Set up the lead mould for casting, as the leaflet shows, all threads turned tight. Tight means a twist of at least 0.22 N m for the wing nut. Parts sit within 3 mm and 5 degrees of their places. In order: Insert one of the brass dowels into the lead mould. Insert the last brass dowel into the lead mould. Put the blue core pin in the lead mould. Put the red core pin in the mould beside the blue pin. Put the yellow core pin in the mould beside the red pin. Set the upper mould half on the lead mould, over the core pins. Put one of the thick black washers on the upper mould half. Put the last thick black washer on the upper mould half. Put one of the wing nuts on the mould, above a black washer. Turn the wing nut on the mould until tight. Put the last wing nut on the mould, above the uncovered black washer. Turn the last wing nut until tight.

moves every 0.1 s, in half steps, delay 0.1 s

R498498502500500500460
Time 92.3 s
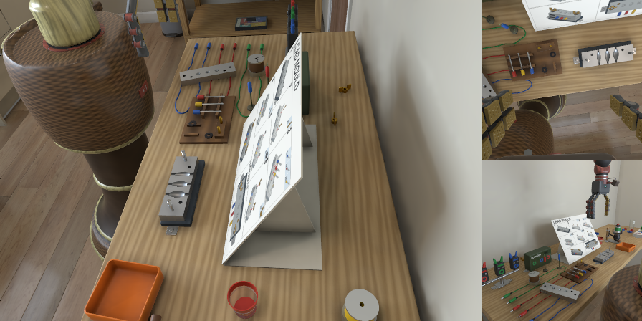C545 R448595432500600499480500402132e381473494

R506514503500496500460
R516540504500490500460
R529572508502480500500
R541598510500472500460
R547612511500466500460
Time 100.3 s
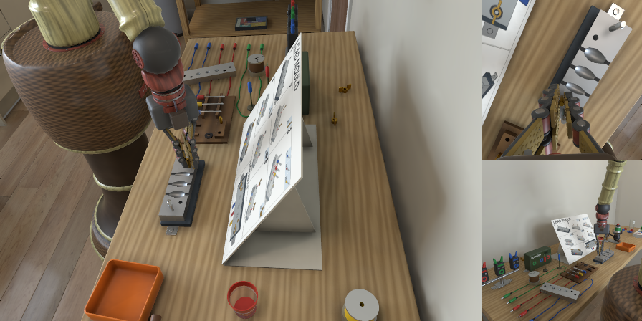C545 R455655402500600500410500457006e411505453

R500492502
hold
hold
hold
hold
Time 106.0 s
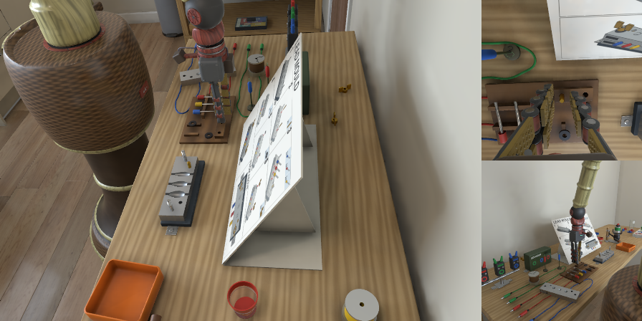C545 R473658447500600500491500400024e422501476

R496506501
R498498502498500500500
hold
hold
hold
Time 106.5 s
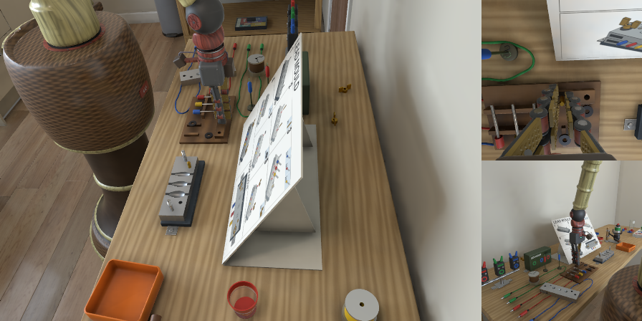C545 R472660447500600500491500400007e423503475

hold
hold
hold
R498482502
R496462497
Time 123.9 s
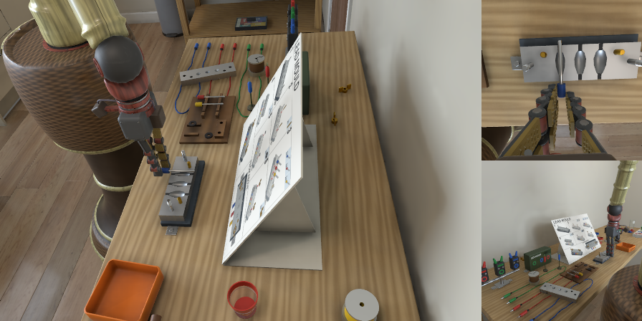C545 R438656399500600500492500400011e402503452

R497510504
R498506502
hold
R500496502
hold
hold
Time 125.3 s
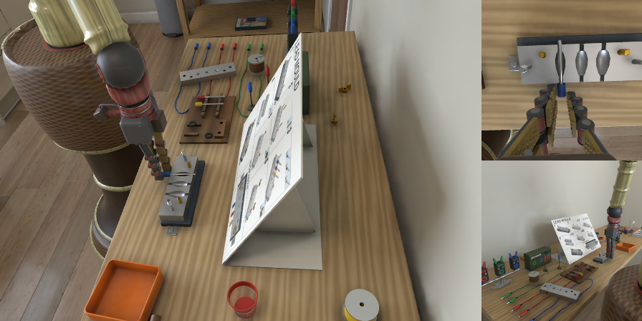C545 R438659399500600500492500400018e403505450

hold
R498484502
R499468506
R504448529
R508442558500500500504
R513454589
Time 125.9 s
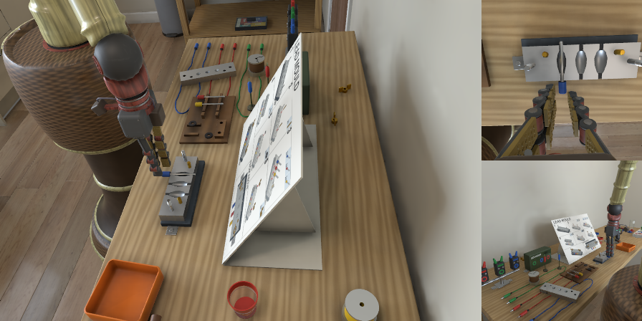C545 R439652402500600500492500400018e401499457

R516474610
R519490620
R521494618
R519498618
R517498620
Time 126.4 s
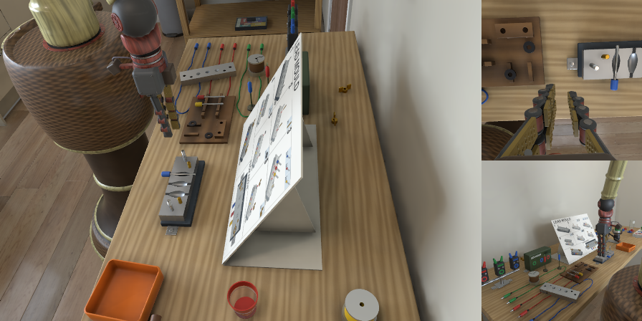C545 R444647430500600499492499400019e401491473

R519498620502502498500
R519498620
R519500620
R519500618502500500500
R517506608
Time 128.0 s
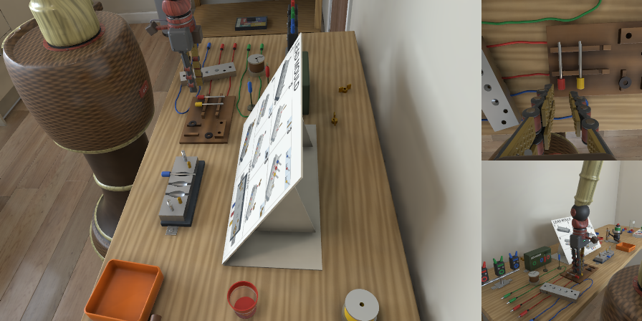C545 R452653477500600500491500400022e408490493

R496498497
hold
hold
hold
R498518502500502500500
R498538502
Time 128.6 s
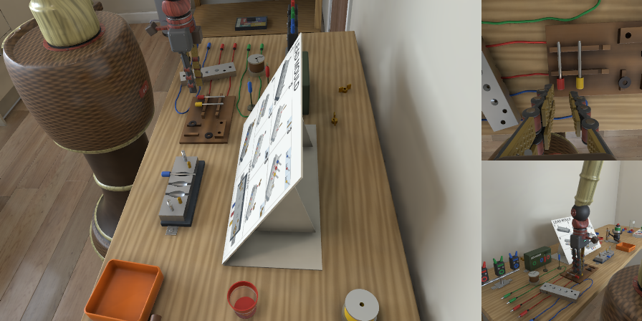C545 R452654477500600500491500400022e409491493

R496544501
R500532498500500498478
R498516500
R496506499
hold
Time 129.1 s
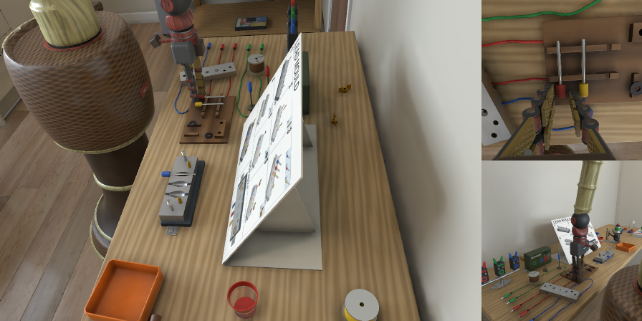C545 R452662477500600500490500400022e414496491

hold
hold
hold
R498498500
hold
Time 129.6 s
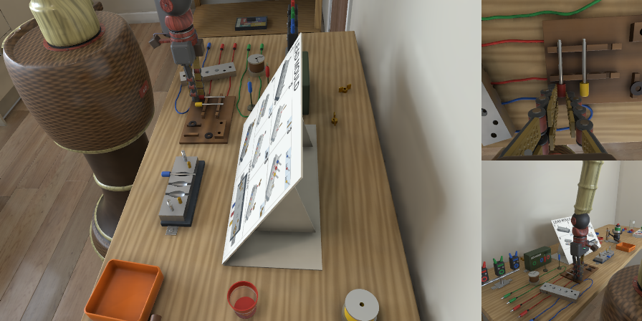C545 R452662477500600500491500400012e414496491

hold
R498486500
R497470495
R496442475
R489424450
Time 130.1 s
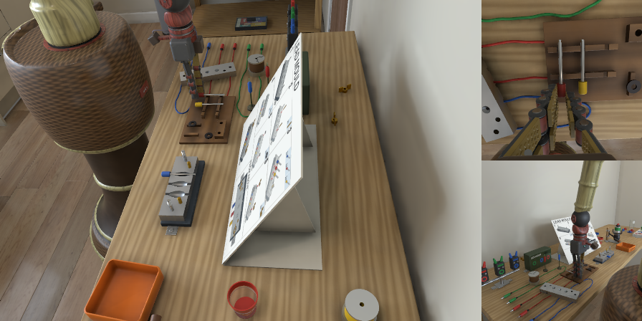C545 R451658476500600500491500400011e412494491

R486428415
R480446388
R479468370
R479480366
R477490365
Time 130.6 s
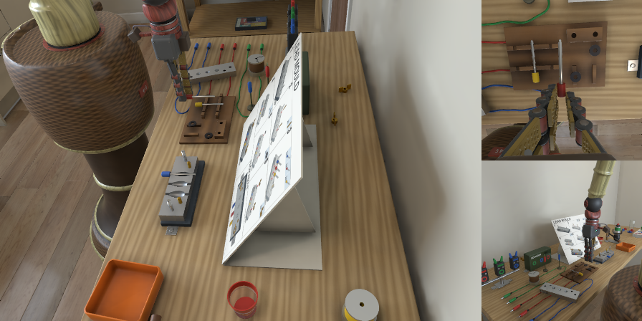C545 R447645448501600501490501400011e400488482

R477492367
R475494367
R477496367
R475500367
R477504367
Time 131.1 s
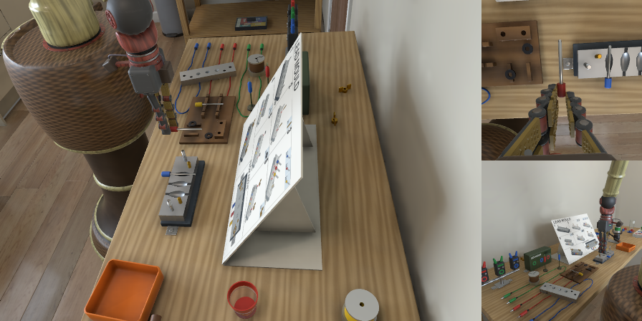C545 R441644415500600501490501400011e399493465

R479514378498498500500
R481526396
R486534429
R493534463
R497522490
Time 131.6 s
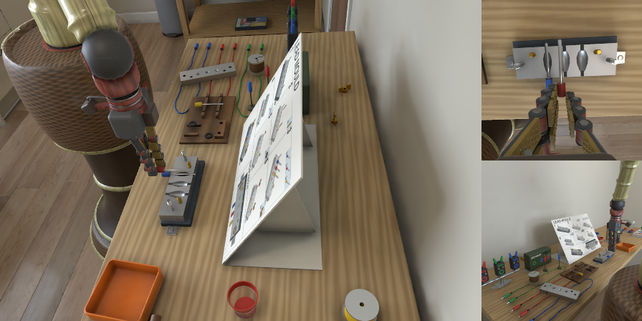C545 R438651392500600501491501400011e400503450

hold
hold
hold
hold
R498514500500498500500
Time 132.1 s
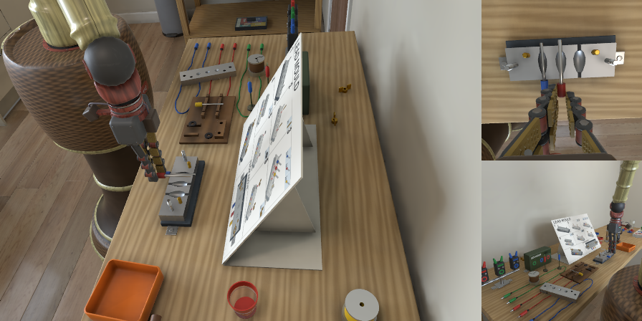C545 R437652392500600500491500400011e400503449

R498530500
R498536502
R498524502498500500500
R497510504
hold
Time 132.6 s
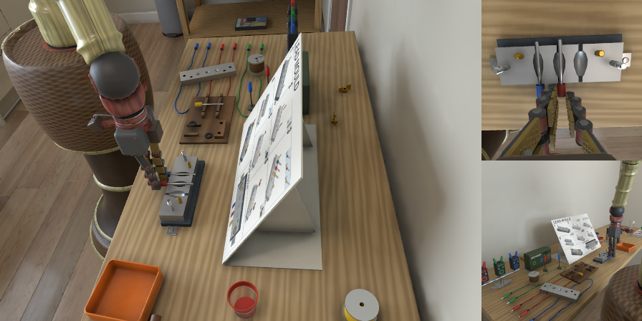C545 R437659391500600500492500400011e402507447

hold
hold
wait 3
R497494504
hold
hold
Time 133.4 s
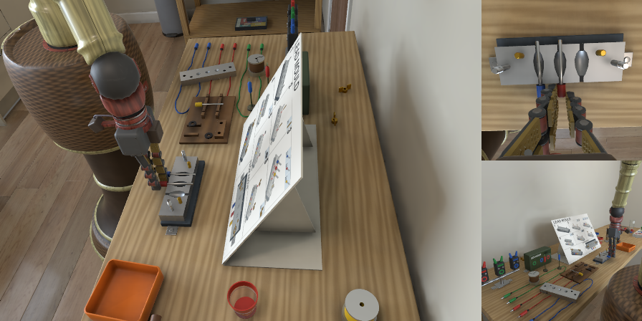C545 R437659391500600500492500400011e402507447

hold
R500496502500500500510
R500496502500500500507
hold
hold
hold
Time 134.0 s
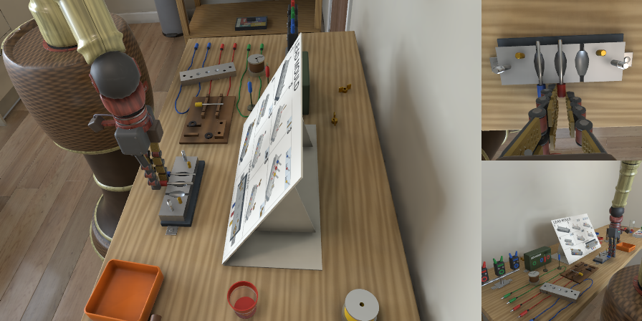C545 R437659392500600500492500400012e402507447

hold
hold
hold
hold
hold
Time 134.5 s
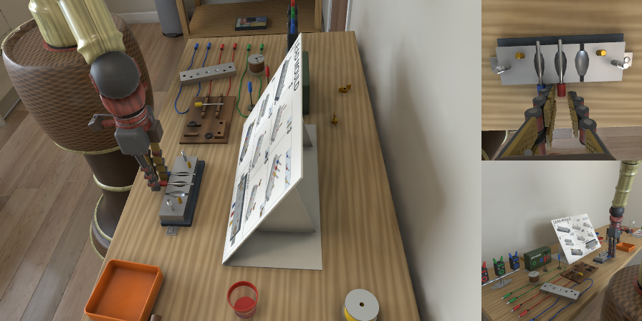C545 R437659392500600500492500400018e402507447

R497494504
R497484504
R499468506500500500504
R503446523
R507434548
R512450583
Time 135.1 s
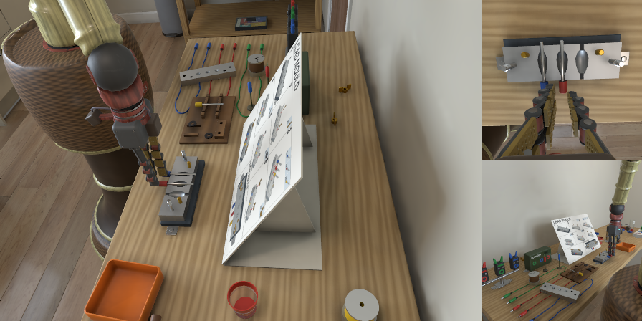C545 R438652394500600500492500400018e400501453

R517476608
R519496622
R519498620
R519498620
R519498620
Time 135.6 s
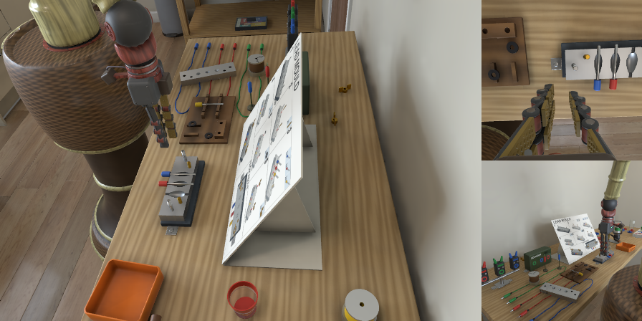C545 R442647418500600499492499400022e401494466

R519498622
R519498622502502500500
R519498622
R519498620
R516504610
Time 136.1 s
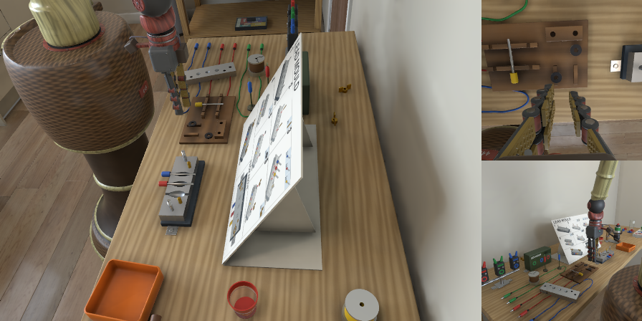C545 R447648449499600499491499400022e403490482

R515512593
R509522560502500498500
R504526531
R499518510
hold
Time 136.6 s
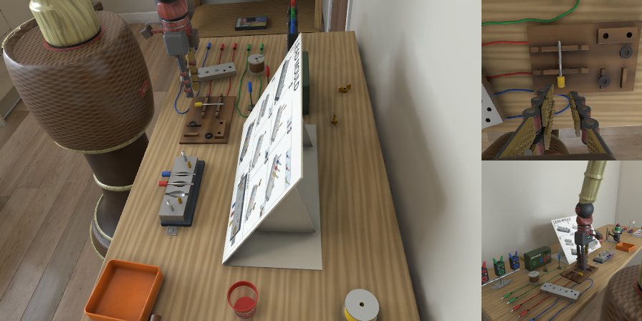C545 R451652469500600499491499400022e407491490

R498498498
R498498500
hold
hold
hold
R498498498
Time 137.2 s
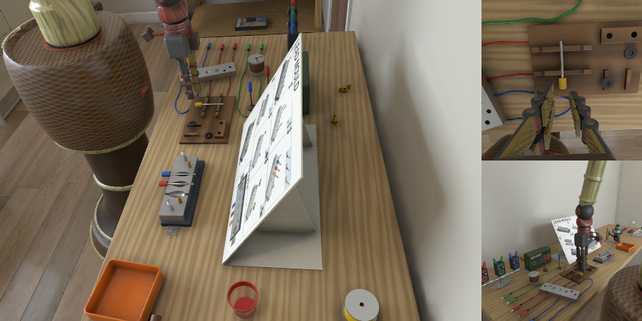C545 R451653469500600500491500400022e407491489

hold
hold
hold
R498518500
R500538498500498500500
R498544498
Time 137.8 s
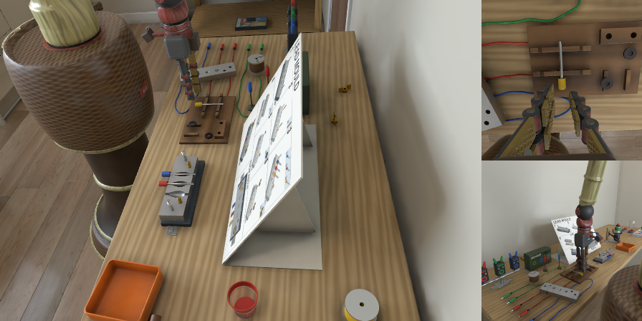C545 R451655469500600500491500400022e410494488

R501532496500500500478
R498518500
hold
R498498500
hold
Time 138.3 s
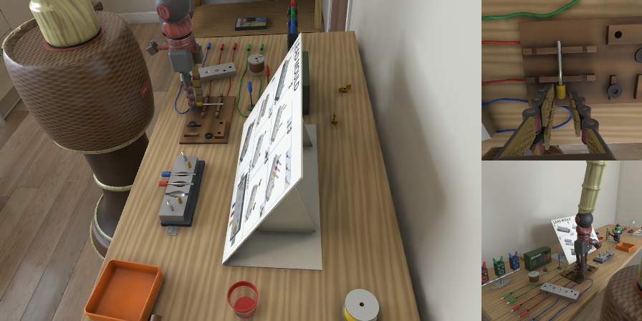C545 R451662468500600500492500400019e414497486

hold
R500498500
hold
hold
hold
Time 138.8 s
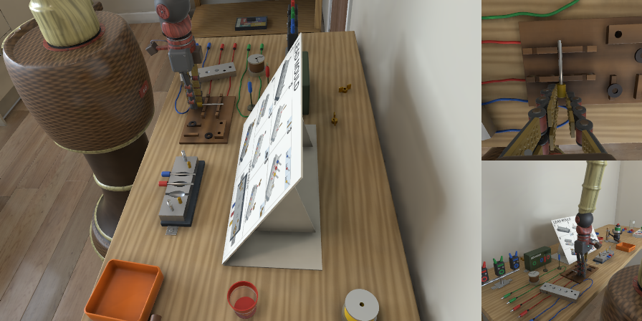C545 R451662468500600500492500400011e414497486

R498486500
R497470495
R493444477
R489426454
R486428419500500500500
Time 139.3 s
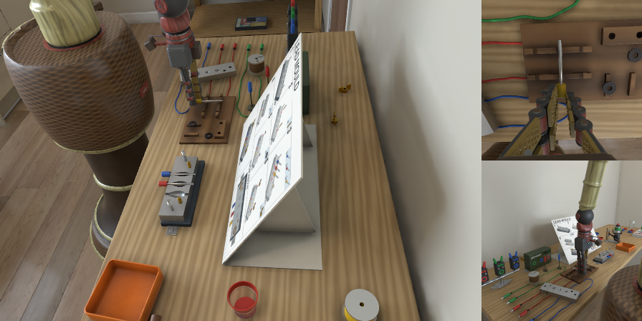C545 R451657466500600500492500400011e410493487

R480446390
R478468373
R477480369
R477488369
R475494369
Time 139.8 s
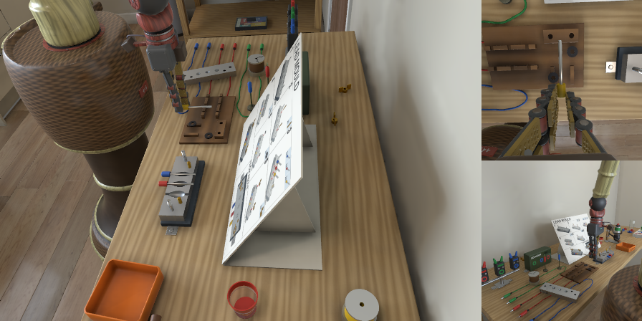C545 R446644437500600501492501400011e400490475

R477498369
R477502369
R476506371
R476510373
R477516383
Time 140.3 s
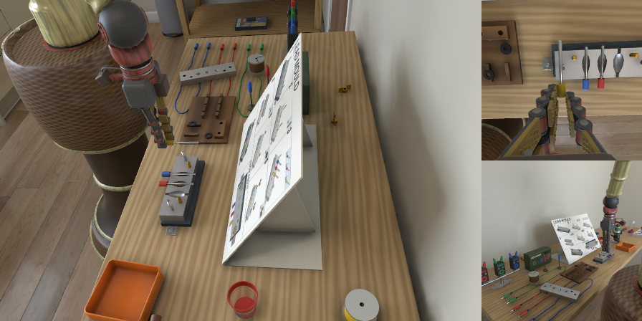C545 R440645404500600501492501400011e400498457

R479522398
R486528429
R492530460
R496520485
hold
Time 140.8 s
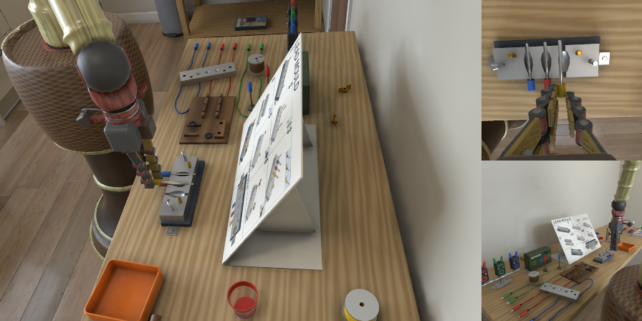C545 R437652384500600500492500400011e400506446

hold
hold
hold
R498516500
R498532500500498498500
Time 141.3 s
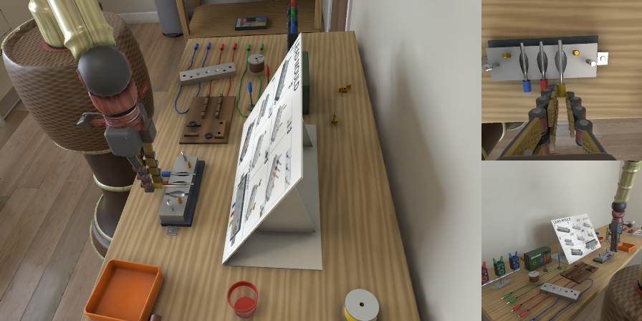C545 R437652384500600500492500400011e400506446

R498536502
R500522502
R499510504
hold
hold
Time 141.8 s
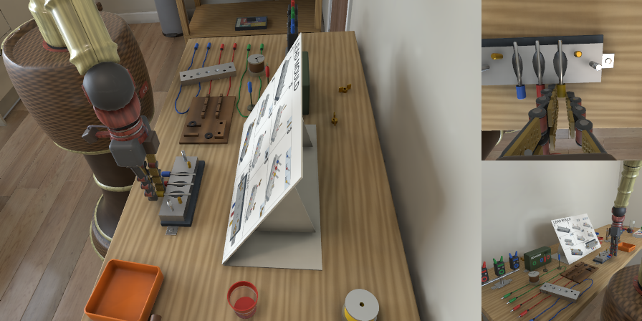C545 R437659384500600500493500400011e402510443

hold
R498498502500500500510
R498498502500500500507
hold
hold
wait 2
